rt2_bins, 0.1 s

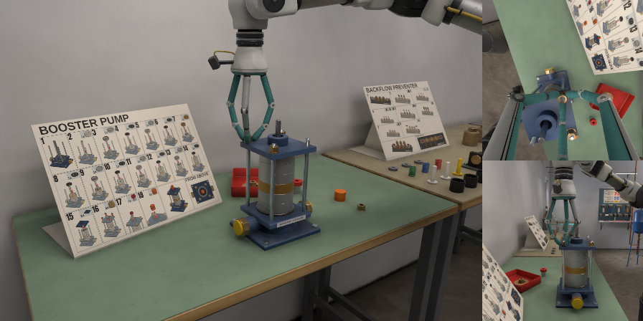R 540 253 229, 0 0 -100, 67 -74 0, 13, tips 0 -13 198, 11 6 199, -11 7 198. Camera -149 811 458, 75 -58 -31, -61 -79 1

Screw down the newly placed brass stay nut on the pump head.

0 128 128 128 128 128 117 255 128 124 130 134 131 131 123 132 130
